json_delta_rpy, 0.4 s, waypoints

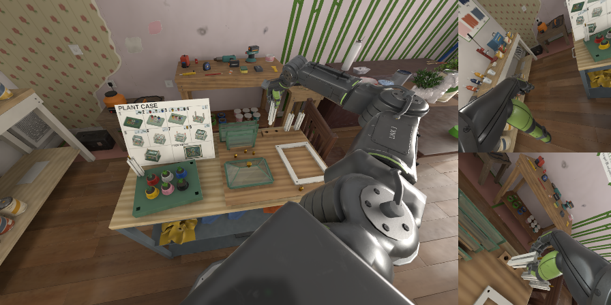R 466 -636 240, -7 -20 -98, 94 -35 0, 19, tips 15 31 124, 24 65 125, 6 65 125, -10 43 56, -22 42 51. L 278 424 345, 0 0 -100, -100 0 0, 96, tips 15 12 123, 21 -106 124, 4 -106 125, -13 -107 122, -28 -104 102. Base. Head -39 48. Camera 82 -50 625, 53 -42 -74, -63 -78 0

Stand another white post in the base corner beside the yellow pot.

{"right": {"position": {"x": 5.5, "y": 148.1, "z": 23.8}, "rotation": {"roll": 0.3, "pitch": 0.2, "yaw": 18.6}, "grip": 0.05, "thumb": {"thumb_x": 0.4, "thumb_y": 12.0, "thumb_z": -3.1}, "index": {"index_x": -1.2, "index_y": -5.8, "index_z": -2.0}, "middle": {"middle_x": -0.5, "middle_y": -5.5, "middle_z": -2.0}, "ring": {"ring_x": -0.4, "ring_y": 0.3, "ring_z": -0.3}, "little": {"little_x": 0.3, "little_y": 0.2, "little_z": -0.3}}, "left": {"position": {"x": 0.1, "y": 0.1, "z": -0.1}, "rotation": {"roll": -0.1, "pitch": 0.0, "yaw": 0.0}}}
